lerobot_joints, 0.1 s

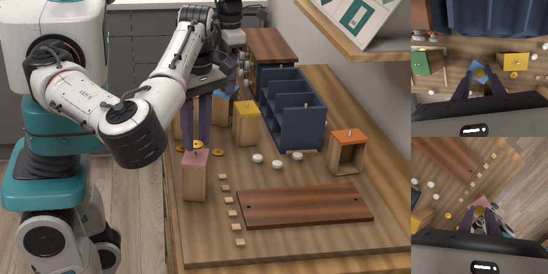R joints 96 64 -74 130 106 -105 -52, 327 -252 155, 0 0 -100, -87 -50 0, 30. L joints 106 23 -96 95 -75 89 -99, 449 67 131, 0 0 -100, 18 -98 0, 46. Torso joints 388. Base. Camera 209 -1181 724, 13 85 -51, 99 -14 2
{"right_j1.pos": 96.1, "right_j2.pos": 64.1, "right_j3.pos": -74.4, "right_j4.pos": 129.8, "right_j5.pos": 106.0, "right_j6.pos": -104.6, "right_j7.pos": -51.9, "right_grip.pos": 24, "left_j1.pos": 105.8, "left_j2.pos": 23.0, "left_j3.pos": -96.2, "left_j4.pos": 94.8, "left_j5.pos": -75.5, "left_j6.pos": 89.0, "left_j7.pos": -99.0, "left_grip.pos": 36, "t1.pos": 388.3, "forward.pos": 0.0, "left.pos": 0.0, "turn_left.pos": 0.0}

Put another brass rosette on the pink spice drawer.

{"right_j1.pos": 95.8, "right_j2.pos": 64.3, "right_j3.pos": -74.5, "right_j4.pos": 129.9, "right_j5.pos": 105.6, "right_j6.pos": -104.3, "right_j7.pos": -51.9, "right_grip.pos": 16, "left_j1.pos": 105.8, "left_j2.pos": 23.0, "left_j3.pos": -96.2, "left_j4.pos": 94.8, "left_j5.pos": -75.5, "left_j6.pos": 89.0, "left_j7.pos": -99.0, "left_grip.pos": 36, "t1.pos": 388.3, "forward.pos": 0.0, "left.pos": 0.0, "turn_left.pos": 0.0}
